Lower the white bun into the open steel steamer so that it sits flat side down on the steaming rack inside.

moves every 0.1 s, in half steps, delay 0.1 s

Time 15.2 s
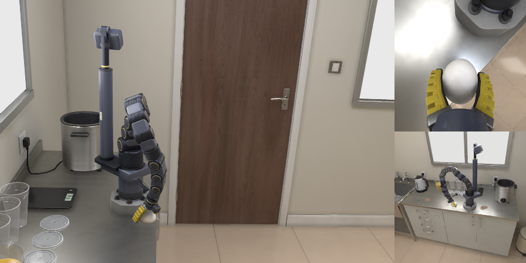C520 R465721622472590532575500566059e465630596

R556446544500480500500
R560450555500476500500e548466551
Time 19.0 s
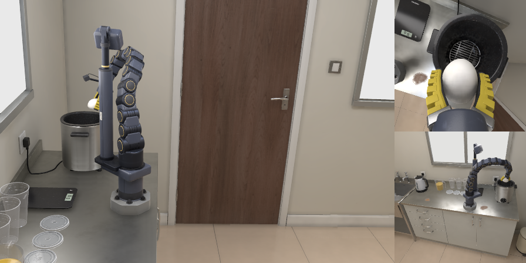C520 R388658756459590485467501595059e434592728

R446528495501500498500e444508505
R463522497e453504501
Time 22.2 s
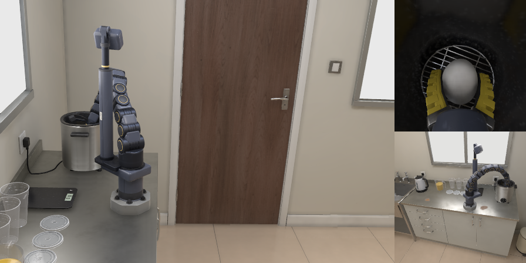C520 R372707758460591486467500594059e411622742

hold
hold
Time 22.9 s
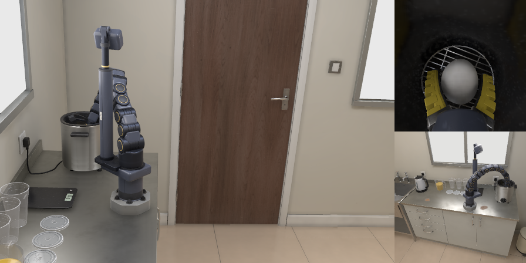C520 R372707757460591486467500594074e411622742

hold
hold
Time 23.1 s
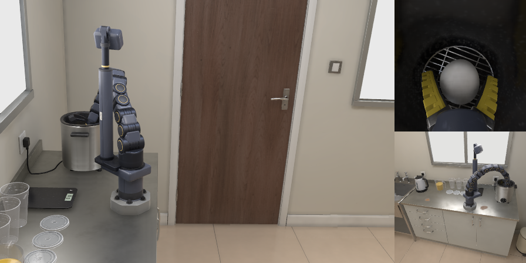C520 R372707757460591486467500594076e411622742

R500498500
R500490500
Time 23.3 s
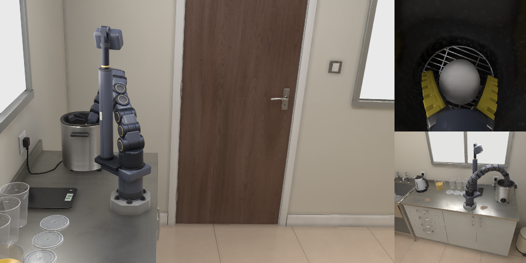C520 R372707757460591486467500594076e411622742

R503470499
R501444498
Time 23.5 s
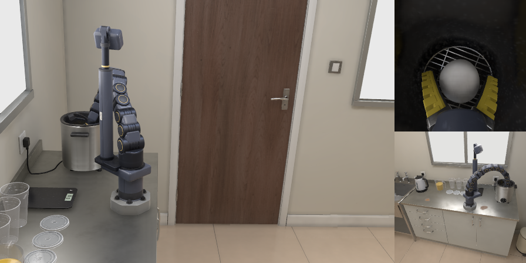C520 R372705757460591486467500594076e411621742

R501418498
R501402498
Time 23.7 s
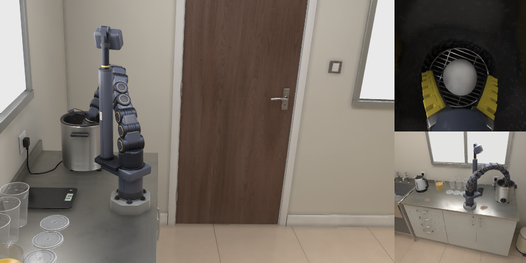C520 R372698757460591486466500594076e412616740

R501398498
R500396500
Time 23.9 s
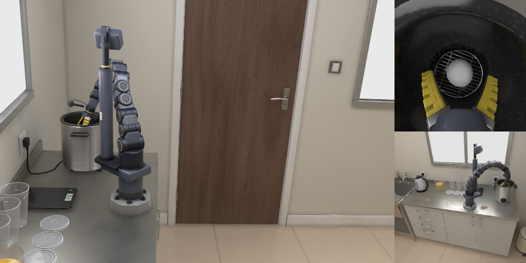C520 R372686757460591486467500594076e413609737

R501400498
R502408501
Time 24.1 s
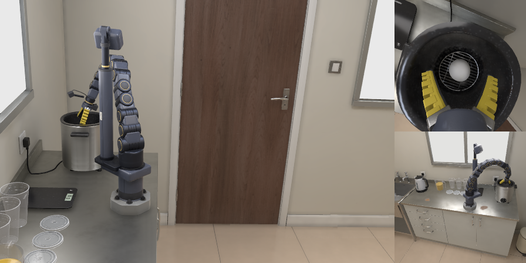C520 R372675756460591486466500594076e414601733

R502432501
R501458498
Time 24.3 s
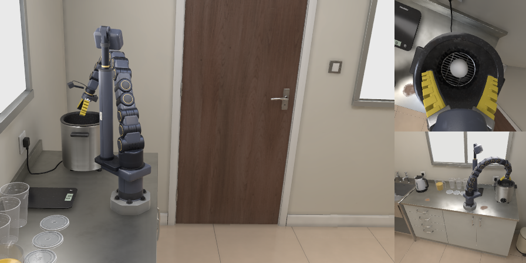C520 R373665756460591486466500594076e415595729

R500480500
R499494502
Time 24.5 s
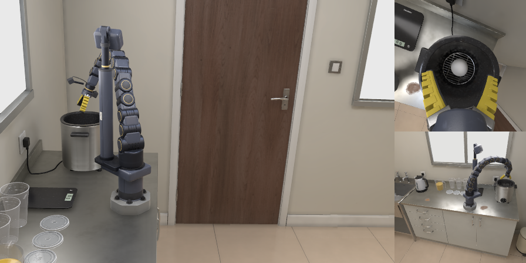C520 R373661756460591486466500594076e416592728

hold
hold
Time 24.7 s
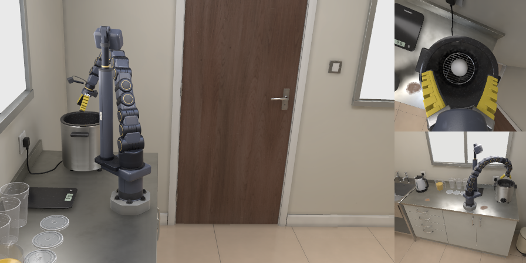C520 R373661756460591486466500594076e416592728

hold
hold
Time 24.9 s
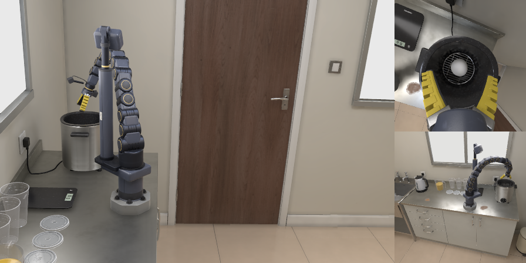C520 R373661756460590486466500594076e416592728

hold
hold
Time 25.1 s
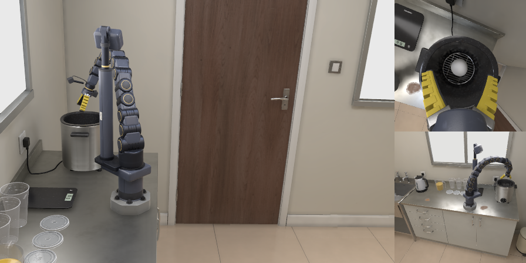C520 R373661756460590486466500594076e416592728

hold
hold
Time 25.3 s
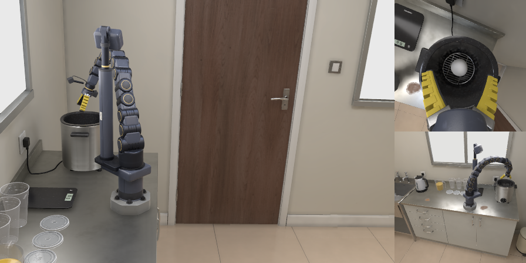C520 R373661756460590486466500594076e416592728

hold
hold
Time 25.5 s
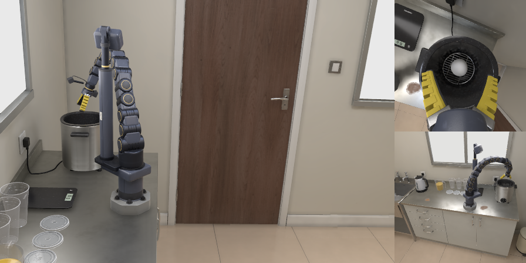C520 R373661756460590486466500594076e416592728

done
